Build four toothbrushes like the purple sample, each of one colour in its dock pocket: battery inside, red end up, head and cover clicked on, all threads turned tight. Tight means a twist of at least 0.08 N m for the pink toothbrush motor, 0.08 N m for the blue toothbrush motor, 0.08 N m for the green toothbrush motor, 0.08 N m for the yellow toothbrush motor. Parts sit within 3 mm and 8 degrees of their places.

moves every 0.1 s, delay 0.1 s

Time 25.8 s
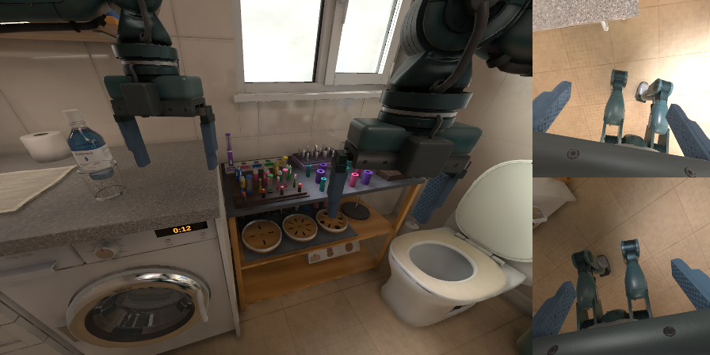C530 R535543298499600500600501491110e604502269 L461533317500600500600500490110e399492277 E505529

hold
R500498500 L500498500
R500494500e500494500 L500494500e500494500
R500489500e500488500 L500489500e500488500
R500483500e500482500 L500484500e500482500
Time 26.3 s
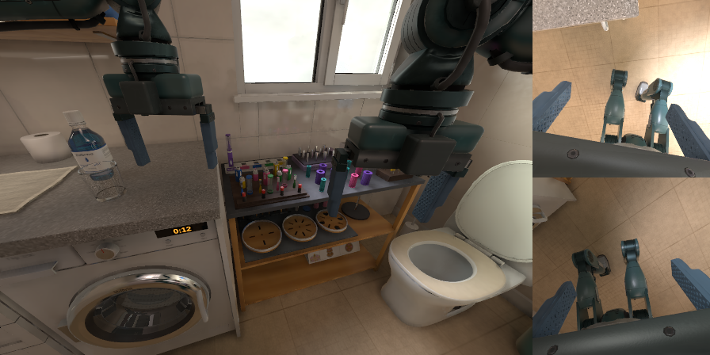C530 R536543298499600500600501491110e604501268 L461533317500600500600500490110e399492277 E505529

R500478500e500479500 L500479500e500480500
R500474500e499477500 L500474500e501478500
R500475500e499478500 L500474500e501478500
R500478500e500479500 L500477500e500478500
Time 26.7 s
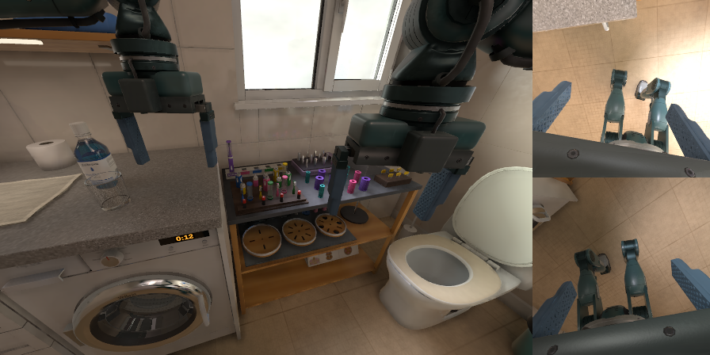C530 R536542298499600500600501491110e604502268 L461531317500600500600500490110e399493277 E505529

R500478500e500479500 L500478500e500478500
R500479500e500479500 L500480500e500479500
R500480500e500479500 L500479500e500479500
R500480500e500479500 L500479500e500479500
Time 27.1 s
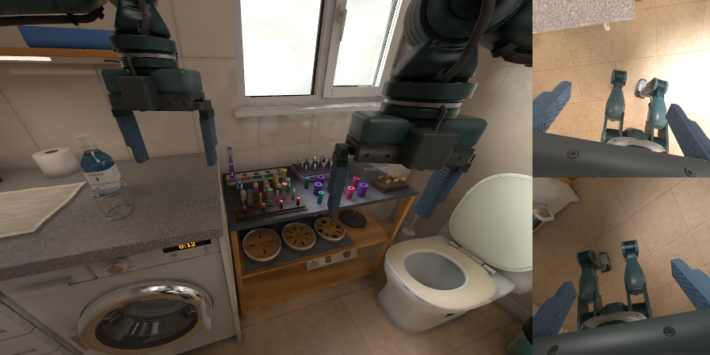C530 R535541298499600500600501491110e604502268 L461531317500600500600500490110e399493277 E505529

R500478500e500479500 L500478500e500479500
R500480500e500479500 L500480500e500479500
R500481500e500480500 L500481500e500480500
R500480500e500480500 L500481500e500480500
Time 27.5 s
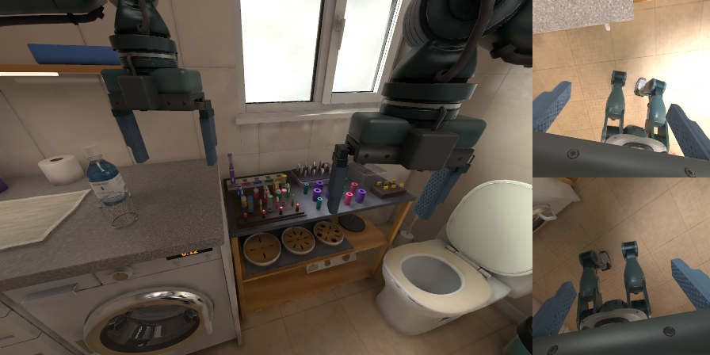C530 R535542298499600500600501491110e604502268 L461531317500600500600500490110e399493277 E505529

R500480500e500480500 L500480500e500480500
R500480500e500480500 L500480500e500480500
R500481500e500480500 L500480500e500480500
R500480500e500480500 L500480500e500480500
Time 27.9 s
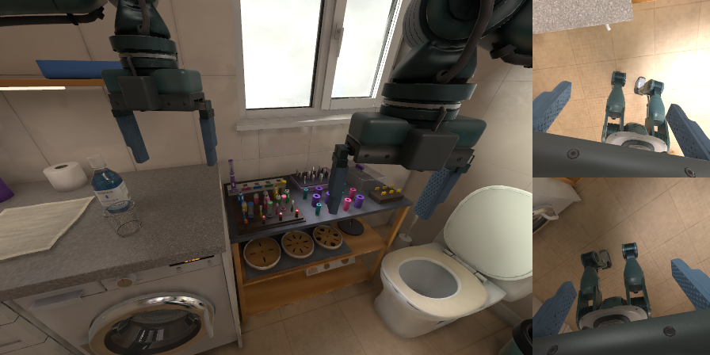C530 R535542298499600500600501491110e604501268 L461531317500600500600500490110e399491277 E505529

R500480500e500480500 L500480500e500480500
R500483500e501481500 L500483500e499481500
R500488500e501483501 L500488500e498483501
R500494500 L500495500e498491501
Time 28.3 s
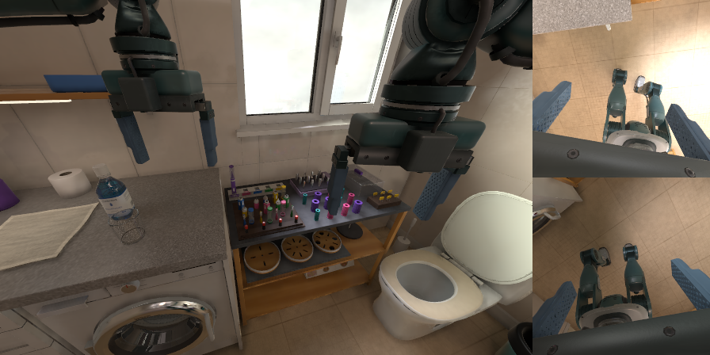C530 R535542298499600500600501491110e604502268 L461532317500600500600500490110e399493277 E505529

hold
R500500500
hold
hold
hold
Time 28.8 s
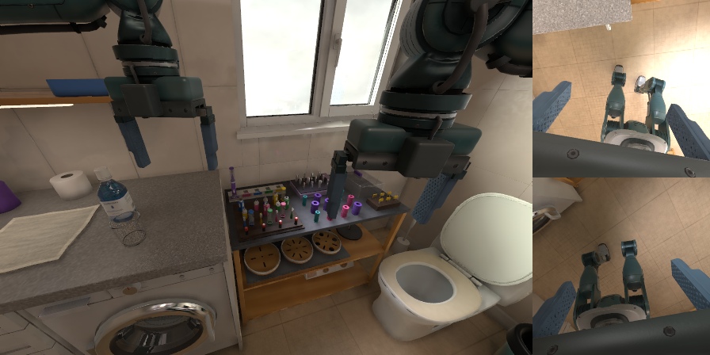C530 R535543298499600500600501491110e604502269 L461533317500600500600500490110e399492277 E505529

B502499500
B508496499
B516491497
B524487496
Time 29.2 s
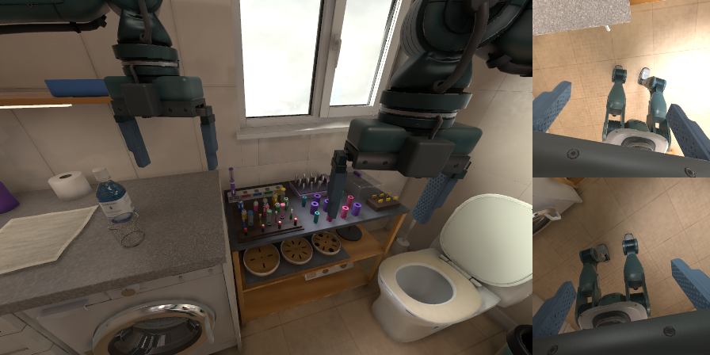C530 R536543298499600500600501491110e604502268 L461533317501600500600500490110e399492277 E505529

B531483495
B538479494
B543476493
B549473492
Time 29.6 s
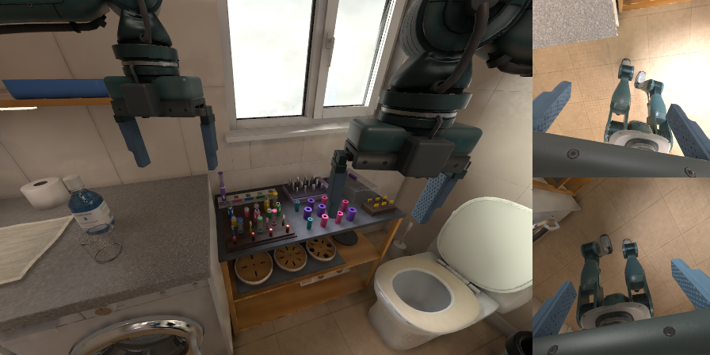C530 R536543298499600500600501491110e603502267 L461533317501600500600500490110e397492275 E505529

B553471491
B557469490
B559467490
B561466490
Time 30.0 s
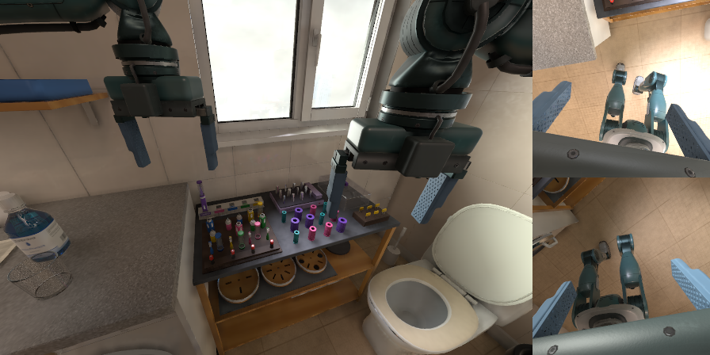C530 R535543298499600500600501491110e602502266 L461533317500600500600500490110e397492274 E505529

B562466490
B562466490
B561466490
B559467490
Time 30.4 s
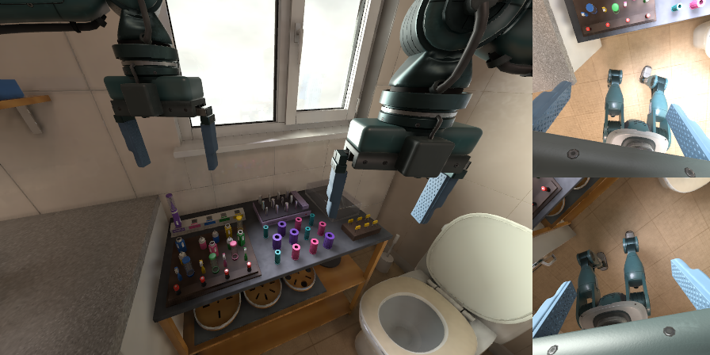C530 R535543298499600500600501491110e602502266 L461533317500600500600500490110e397492273 E505529

B556469491
B553471492
B549474492
B543476493
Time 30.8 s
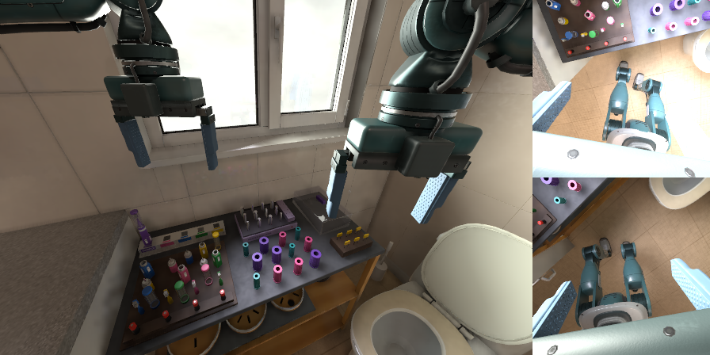C530 R535543298499600500600501491110e604502268 L461533317500600500600500490110e399492277 E505529

B537480494
B531483495
B524487496
B516491497
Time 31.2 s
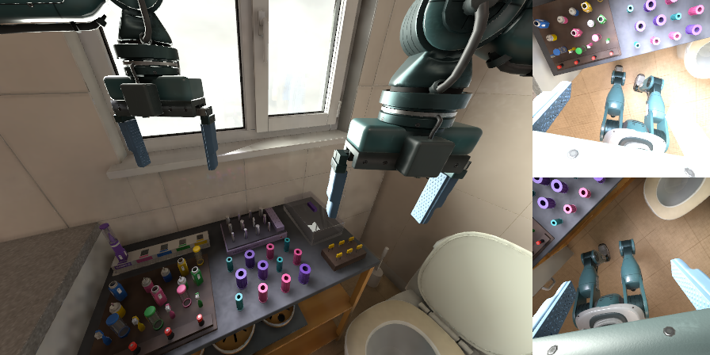C530 R535543298499600500600501491110e603502267 L461533317500600500600500490110e398492275 E505529

B508496498
hold
hold
hold
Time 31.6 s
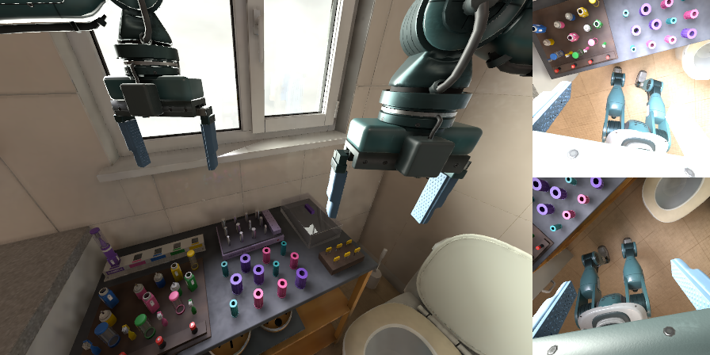C530 R535543298499600500600501491110e604502269 L461533317500600500600500490110e399492277 E505529

hold
hold
E509506
E533521
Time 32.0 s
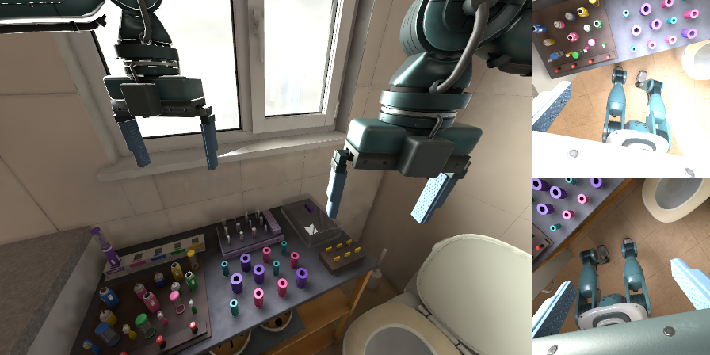C530 R536543298499600500600501491110e604502268 L461533317500600500599500490110e399492277 E505530

E564541
E587556
E592560
E574548
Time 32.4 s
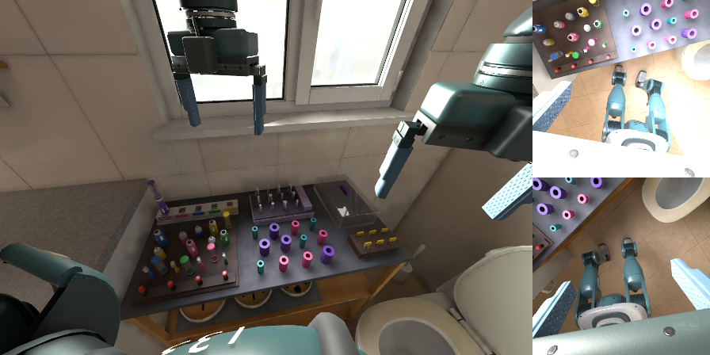C539 R553540287499600500594501465110e611498241 L485529325500600500594500465110e415488302 E520539

hold
hold
hold
hold
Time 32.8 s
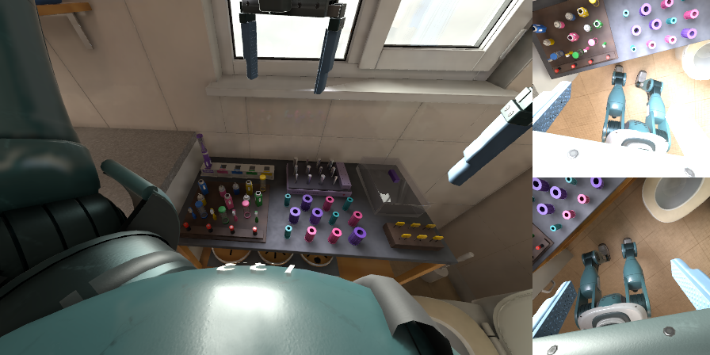C547 R563537276499600500585501447110e611495219 L505526327500600500584500446110e432486319 E532547

hold
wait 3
L502501499499499499500
L505502496497497497500
L509503493495495495500
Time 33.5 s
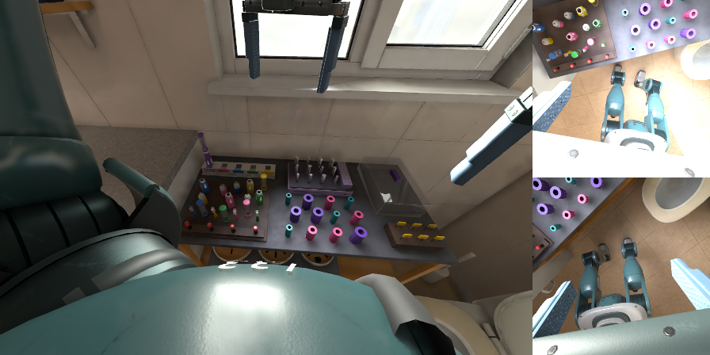C547 R563537276499600500585501447110e611495219 L506527326501600499585498447110e432486319 E532547

L512504489493493493500
L516505486490491491500
L519504484487489489500
L523503481484486488500
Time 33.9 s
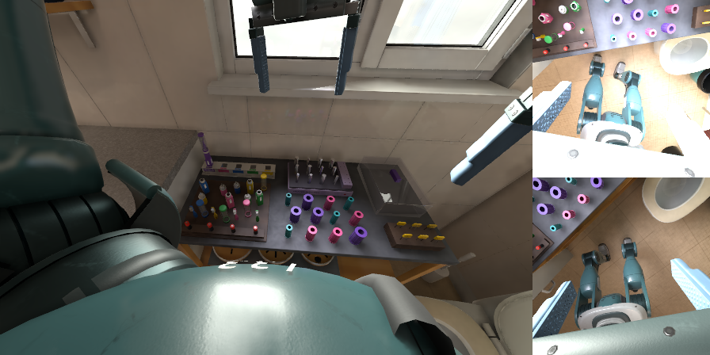C547 R563537276499600500585501447110e611495219 L512528321513598487589483459110e431488321 E532547

L525500478481483488500
L527495476477480488500
L529490477473477488500
L530486478469475489500
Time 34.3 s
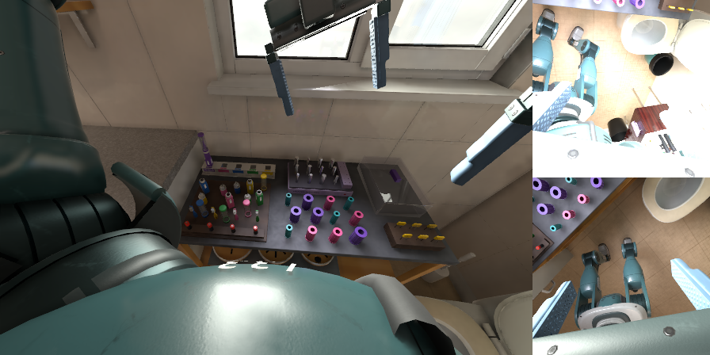C547 R563537276499600500585501447110e611495219 L524527310539584463590457499110e429493324 E532547

L530480481464473490500
L529473485460472491500
L527469493456470494500
L526466502451470496500
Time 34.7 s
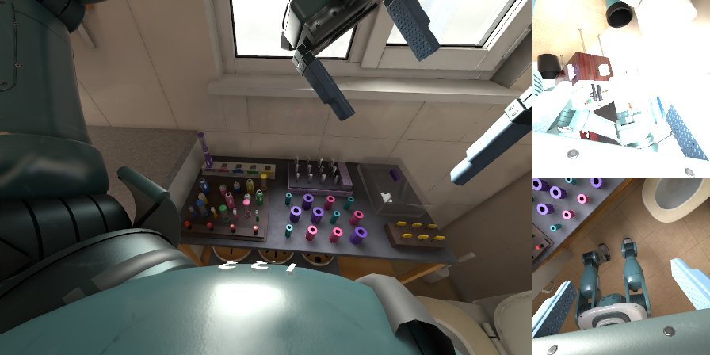C547 R563537276499600500585501447110e611495219 L536516304567550446573465559110e426500327 E532547

L523464512446470498500
L519467523443470500500
L514472534440471501500
L509479545437472502500e488523505
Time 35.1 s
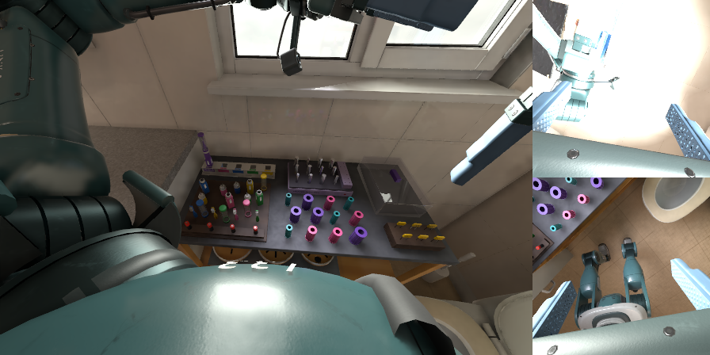C547 R563537276499600500585501447110e611495219 L544504311588512454543522588110e422505329 E532547

L504489554435473503500e488524504
L498501559433474502500
L492515562432474502500
L486530562432474502500
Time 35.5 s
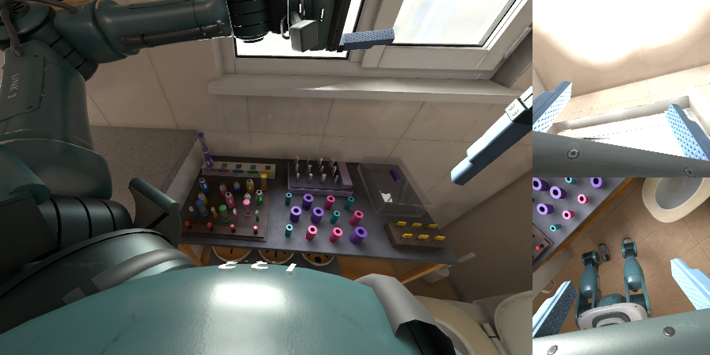C547 R563537276499600500585501447110e611495219 L545501334599490494512592538110e417515331 E532547

L480543557433473501500
L474555550435472501500e487517497
L468563540437471501500e487513495
L463569529439470501500e487515495
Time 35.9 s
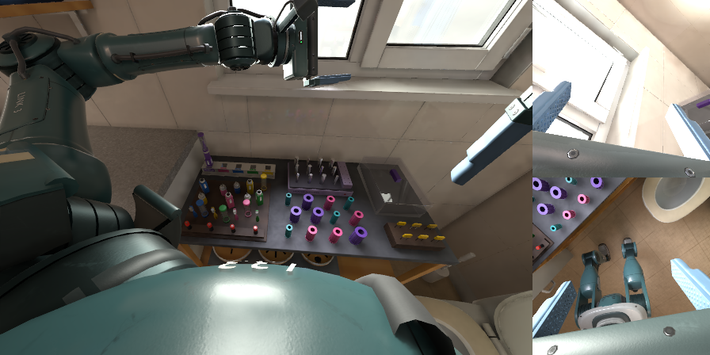C547 R563537276499600501585501447110e611495219 L534524359590514541516577439110e410524329 E532547

L459573517443470503500
L455573506447469504500
L452570494451468505500
L452563484456468507500
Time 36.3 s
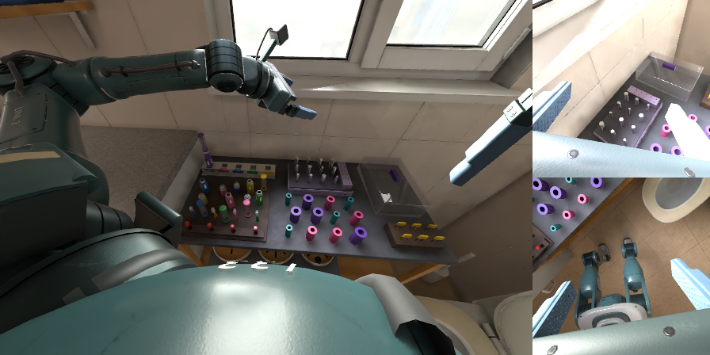C547 R563537276499600500585501447110e611495219 L518552363570551550545523414110e406529327 E532547

L452557477460469509500
L453550472464471511500
L454542469468473511500e493509494
L456534467473475512500
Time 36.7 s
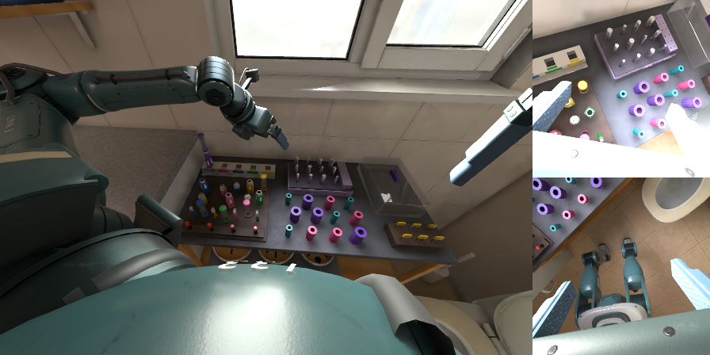C547 R563537276499600500585501447110e611495219 L497575352540585535579488440110e401532324 E532547

L460526467477478513500
L464520469480481513500
L469515472484483512500
L473511476487486510500
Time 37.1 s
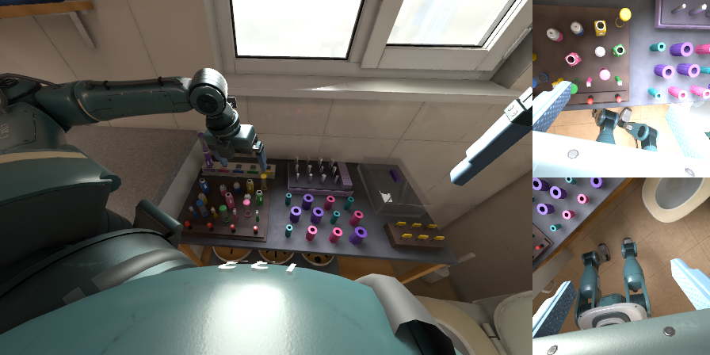C547 R563537276499600500585501447110e611495219 L480586339515598514595489472110e398535321 E532547

L478507481489489509500
L483504485492492507500
L489502489495494505500
L494501494497497503500
